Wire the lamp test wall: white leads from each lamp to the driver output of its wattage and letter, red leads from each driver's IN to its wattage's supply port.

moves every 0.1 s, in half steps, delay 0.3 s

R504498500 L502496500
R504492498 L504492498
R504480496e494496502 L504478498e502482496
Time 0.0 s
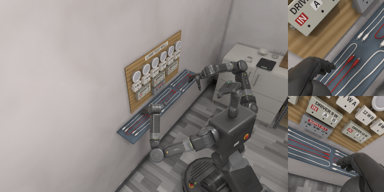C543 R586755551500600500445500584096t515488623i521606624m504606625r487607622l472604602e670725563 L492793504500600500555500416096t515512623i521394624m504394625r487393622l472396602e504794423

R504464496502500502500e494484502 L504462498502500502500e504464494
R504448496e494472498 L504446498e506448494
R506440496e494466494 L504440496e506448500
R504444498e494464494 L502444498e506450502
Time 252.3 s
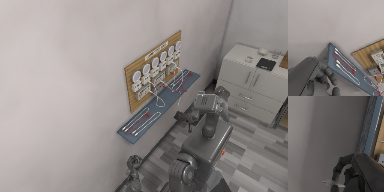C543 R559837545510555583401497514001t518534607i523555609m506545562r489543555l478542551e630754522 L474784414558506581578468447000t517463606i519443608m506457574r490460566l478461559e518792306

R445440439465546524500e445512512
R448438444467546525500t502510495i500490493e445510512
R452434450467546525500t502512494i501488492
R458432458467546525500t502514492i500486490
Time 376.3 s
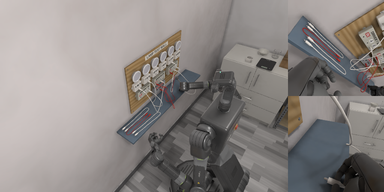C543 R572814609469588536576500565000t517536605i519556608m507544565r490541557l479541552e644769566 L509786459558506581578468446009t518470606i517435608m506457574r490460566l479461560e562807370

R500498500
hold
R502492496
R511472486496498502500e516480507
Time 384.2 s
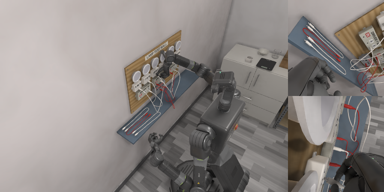C543 R512745571427564478552574542000t519535606i519555608m507545563r490543556l478542551e602732568 L509786459558506581578468446009t518470606i517435608m506457574r490460566l479461560e563807370

Rt505521487i504483488
Ri504483488
Rt503520488
hold
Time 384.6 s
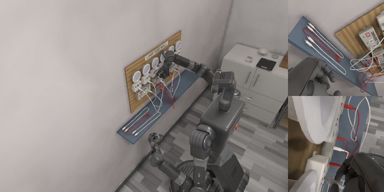C543 R512746571427565478552574542000t520536606i519555608m507545563r490543556l478542551e602732568 L509786459558506581578468446009t518470606i517435608m506457574r490460566l479461560e563807370

hold
hold
hold
hold
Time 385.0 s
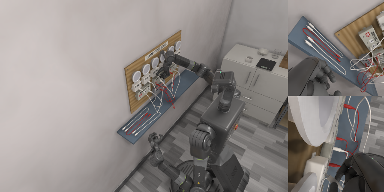C543 R512746571427565478553574542000t522537606i519555608m507545563r490543556l478542551e602732568 L509786459558506581578468446009t518470606i517435608m506457574r490460566l479461560e562807370

R506500496
R512500493
Rt501517489i504483488
R506498496t500513493i503487492m500501499r500500499l500501499
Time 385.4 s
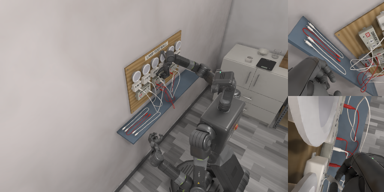C543 R512746571427565478553574542000t522537606i519555608m507545563r490543556l478542551e602732568 L509786459558506581578468446009t518470606i517435608m506457574r490460566l479461560e562807370

Rt500508496i502491495
hold
Rt500509496
Ri501491494m500499501l500499501
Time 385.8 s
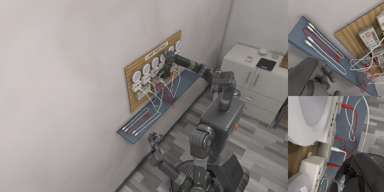C543 R514746570427565478553574542000t522536606i519555608m507545562r490543556l478542550e604733569 L509786459558506581578468446009t518470606i517435608m506457574r490460566l479461560e562807370

hold
hold
hold
hold
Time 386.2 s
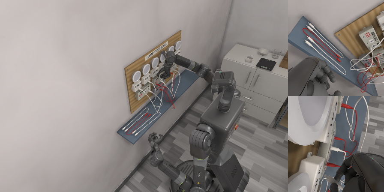C543 R514746570427565478553574542000t521536607i519555608m507545562r490543555l478542550e604733569 L509786459558506581578468446009t518470606i517435608m506457574r490460566l479461560e562807370

R502496500500494506500e510500504
R502496500500486510500
R504496502499478516500
R506496504499472520500
R506496504499470524500t499509495l501500500
R506496504501470524500
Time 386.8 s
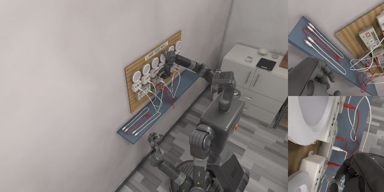C543 R514746570426562475549575544000t521536607i519555608m507545563r490543555l478542551e605733569 L508786459558506581578468446009t518470606i517435608m506457574r490460566l479461560e562807370

R504498504501474520500
R502496504501480514500
R500496502500488508500
hold
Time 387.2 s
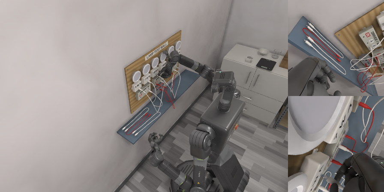C543 R515745570424552460528581551000t520536606i519556608m507545563r490543555l478542551e612738571 L509786459558506581578468446009t518470606i517435608m506457574r490460566l479461560e562807370

hold
hold
R498502504
R494502508500502502500
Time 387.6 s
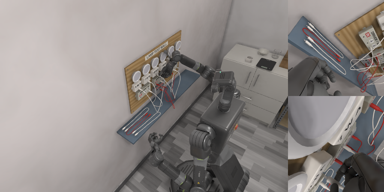C543 R515744570425547453518583553000t520536606i519556608m507545563r490543555l478542551e614740572 L509786459558506581578468446009t518470606i517435608m506457574r490460566l479461560e563807370

R490502510
R490500510
hold
R496498502
Rt501511494i503489492
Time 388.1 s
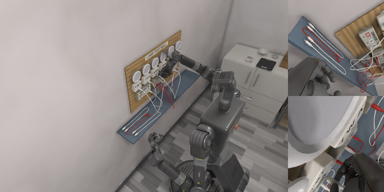C543 R514745571424546454518583553000t520536606i519556608m507545563r490543555l478542551e614740572 L509786459558506581578468446009t518470606i517435608m506457574r490460566l479461560e563807370

Rt501513493i503487491
Rt501515492i503485489
R498498502500506498500t502518490i504483487
R498494502500516496500t502519488i504481485
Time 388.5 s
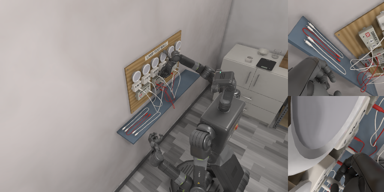C543 R513745572424546454518583553000t519536606i519556608m507545563r490543555l478542551e613740572 L509786459558506581578468446009t518470606i517435608m506457574r490460566l479461560e563807370

R498490500500526494500i504481485
R498490502498530494500e492480500
R498488504498524494500
R500490506500514498500
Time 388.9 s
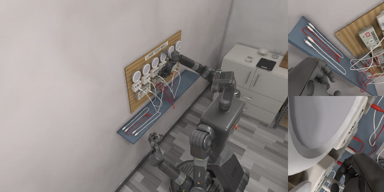C543 R513745572423547457521583552000t519536606i519556608m507545563r490543555l478542551e613740572 L509786459558506581578468446009t518470606i517435608m506457574r490460566l479461560e563807370

hold
hold
hold
hold
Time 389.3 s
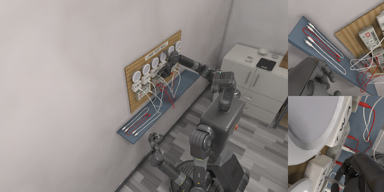C543 R513744572419550468532582548000t518536606i519556608m507545563r490543555l478542551e611737571 L509786459558506581578468446009t518470606i517435608m506457574r490460566l479461560e562807370

R494494508500504500500
R490492510498508498500
R483492513
R481490515
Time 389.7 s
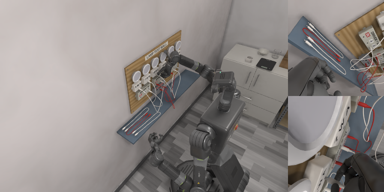C543 R513744572419550468531582548000t518536606i519556608m507545563r490543555l478542551e611737571 L509786459558506581578468446009t518470606i517435608m506457574r490460566l479461560e562807370

hold
R487492515
hold
hold
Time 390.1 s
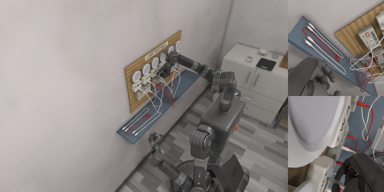C543 R511744572419551470534582546000t517537606i518556608m507545563r490543555l478542551e609736571 L509786459558506581578468446009t518470606i517435608m506457574r490460566l479461560e562807370

hold
hold
hold
hold
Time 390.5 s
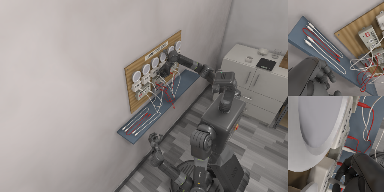C543 R511743573419550471534582546000t516537606i518557608m507545563r490543555l478542551e609736570 L509786459558506581578468446009t518470606i517435608m506457574r490460566l479461560e562807370

hold
R500496500
R504498494
R506498494
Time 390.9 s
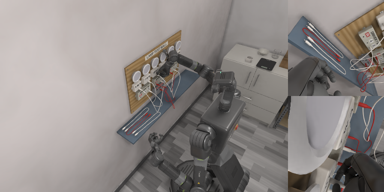C543 R511743574419551471534582546000t516537605i518557608m507545563r490543555l478542551e608736570 L509786459558506581578468446009t518470606i517435608m506457574r490460566l479461560e562807370

Rt503519488i505480486
hold
hold
hold
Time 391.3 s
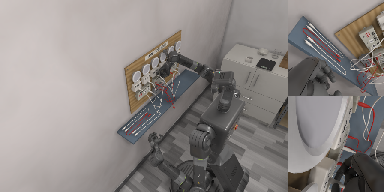C543 R511744573419550471534582546000t518537606i519556608m507545563r490543555l478542551e610736571 L508786459558506581578468446009t518470606i517435608m506457574r490460566l479461560e562807370

Rt501510494i502489494
Rt500500499i500499500
Rt500499500i500501500
Rt500498500i500502500
Rt500498500i500502499
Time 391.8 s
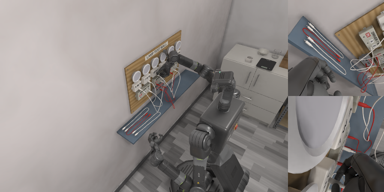C543 R511744573419550471534582546000t517537606i518556608m507545563r490543555l478542551e610736571 L508786459558506581578467446009t518470606i517435608m506457574r490460566l479461560e562807370

Rt500497501i500502499
Rt500495501i499506499m500499504r500498504l500499503
Rt500497500i499506499m500499506r500499503
Rt500498500i499503500m500500507r500498507l501498506
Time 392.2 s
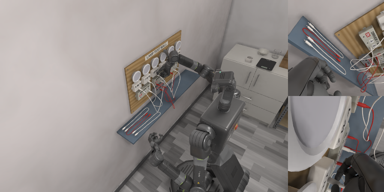C543 R511743573419550471534582546002t517534606i518559609m507545563r490543555l478542551e610736571 L509786459558506581578468446009t518470606i517435608m506457574r490460566l479461560e562807370

Rm500500506r500499504
R510494500i500499500m500500505l500500503
R526486503r500500502l500500502
R548482498
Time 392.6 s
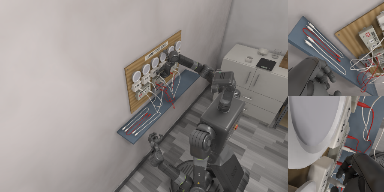C543 R511743573419550471534582546009t517531606i517565608m507544568r490542559l478540554e610736571 L509786459558506581578468446009t518470606i517435608m506457574r490460566l479461560e562807370

R569486485m500500501r500500502
R588494468r500500502l500500501
R600500454
R596504454e588506510
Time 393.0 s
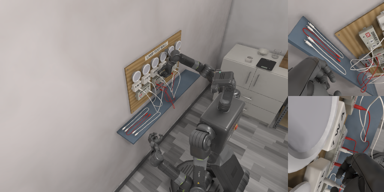C543 R514742573419550471534582546009t517530607i518564608m507544573r490541563l478540558e613736572 L508786459558506581578468446009t518470606i517435608m506457574r490460566l479461560e562807370

R578504461r500499501e574502505
R551502474e548502502
R521498487
hold
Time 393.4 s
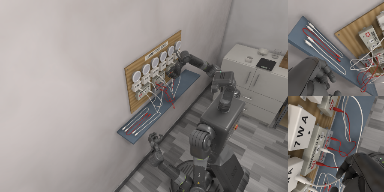C543 R531741567418550471534582546009t517530607i518564608m507544574r490541565l478539559e628738574 L509786459558506581578468446009t518470606i517435608m506457574r490460566l479461560e562807370

R496500500
hold
hold
hold
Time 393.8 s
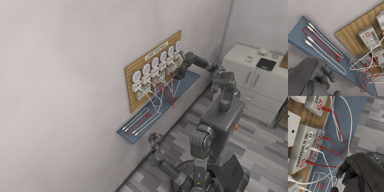C543 R540742562418550471534582546009t517530607i518564608m507544574r490540566l478539559e634739575 L509786459558506581578468446009t518470606i517435608m506457574r490460566l479461560e562807370

B500503500
B499513500
B499528500
B498542501
B498553501
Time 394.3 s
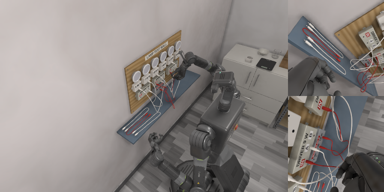C543 R540742562418550471534582546009t517530607i518564608m507544574r490540566l478539559e634739574 L509786459558506581578468446009t518470606i517435608m506457574r490460566l479461560e562807370

B497558501
B498560501
B498556501
B498548501
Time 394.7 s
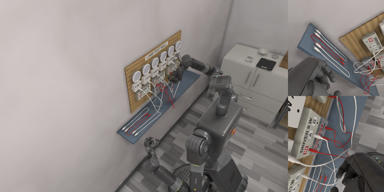C543 R530742550419550470534582546009t517530607i518564608m507544574r490540566l478539559e624738563 L499786447558506581578468447009t518470606i517435608m506457574r490460566l479461560e553807358

R504500506 B498536500
B499522500
hold
hold
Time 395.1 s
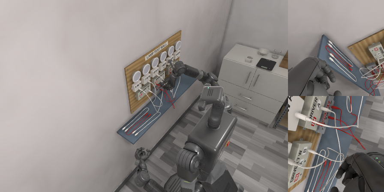C543 R515742531419550471534582546009t517530607i518564608m507544574r490540566l478539559e611739544 L485786427558506581578468447009t518470606i517435608m506457574r490460566l479461560e539807340

hold
hold
hold
hold
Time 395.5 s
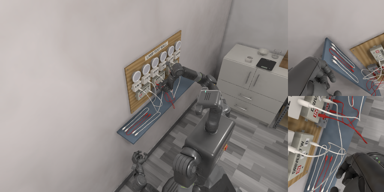C543 R513742527419550470534582546009t517530607i518564608m507544574r490540566l478539559e608739540 L482786423558506581578468447009t518470606i517435608m506457574r490460566l479461560e536808335

hold
hold
hold
R495508486506490500500
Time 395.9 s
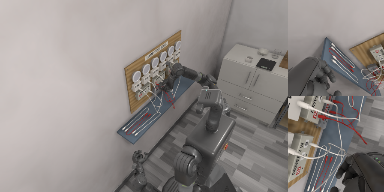C543 R513742528419550470534582546009t517530607i518564608m507544574r490540566l478539559e607739540 L482786424558506581578468447009t518470606i517435608m506457574r490460566l479461560e536807335

R486518463514480501500
R475534437522466499500
R469542421528458499500
R468548412532452499500
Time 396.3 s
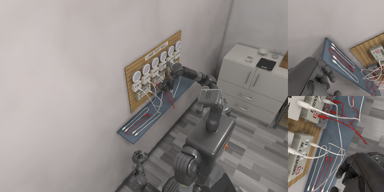C543 R513742527419550470533582548009t517530607i518564608m507544574r490540566l478539559e607739540 L482786424558506581578468447009t518470606i517435608m506457574r490460566l479461560e536807335

R466548410532448501500
R466550410532448501500
R464554414534448500500
R461556422534450500500
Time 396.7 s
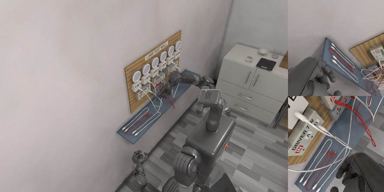C543 R508750512429557459518571568009t517530607i518564608m507544574r490540566l478539559e601742539 L482786424558506581578468447009t518470606i517435608m506457574r490460566l479461560e536807335

R459560430534450500500e445514486
R457566440532448499500e453518486
R452570450534448502500e455518484
R450574460534448502500
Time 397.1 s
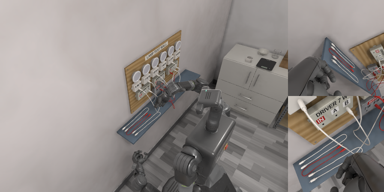C543 R502761495444567451491554584009t517530607i518564608m507544574r490540566l478539559e591746537 L482786424558506581578468447009t518470606i517435608m506457574r490460566l479461560e536807335

R447576468534450502500
R445582474532450499500
R445584480532452499500
R442590491526460501500e467526479
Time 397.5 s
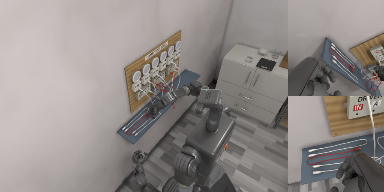C543 R493775485462578451461534585009t517530607i518564608m507544574r490540566l478539559e581749534 L482786424558506581578468447009t518470606i517435608m506457574r490460566l479461560e536807335

R444596502520470503500e471530479
R451586514
R463570516504496500500
R477540517
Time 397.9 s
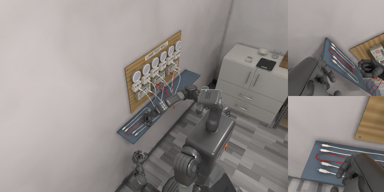C543 R483791480477588458435518574009t517530607i518564608m507544574r490540566l478539559e574754530 L482786424558506581578468447009t518470606i517435608m506457574r490460566l479461560e536807335

hold
hold
hold
hold
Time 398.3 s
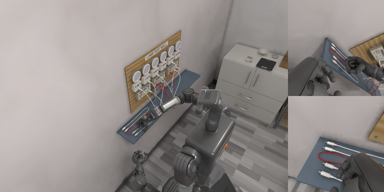C543 R476806482480590461430514570009t517530607i518564608m507544574r490540566l478539559e570759527 L482786424558506581578468447009t518470606i517435608m506457574r490460566l479461560e536808335

hold
hold
hold
R502498502
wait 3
R496504498500498500500t499494501i499505500
R492508494t499489500i499511500
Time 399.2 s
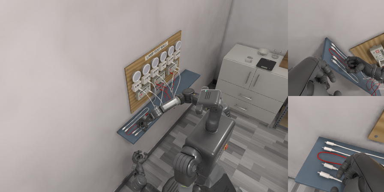C543 R475806483479590461430514570009t517530607i518564608m507544574r490540566l478539559e570760527 L482786424558506581578468447009t518470606i517435608m506457574r490460566l479461560e536808335

R488512489t498487503i498515503
R488510489t497484509i498517511
R489512487500498502500t499485515i499515515
R490512490
R490512490
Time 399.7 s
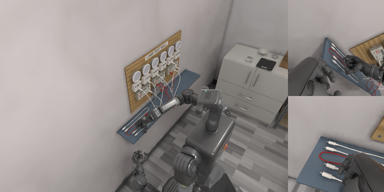C543 R474807481480590461429514569027t516518609i516577610m507544574r490540566l478539559e569760526 L482786424558506581578468447009t518470606i517435608m506457574r490460566l479461560e536808335

R490512492
R494522494t500499500
R496530500t500499500
R494524508
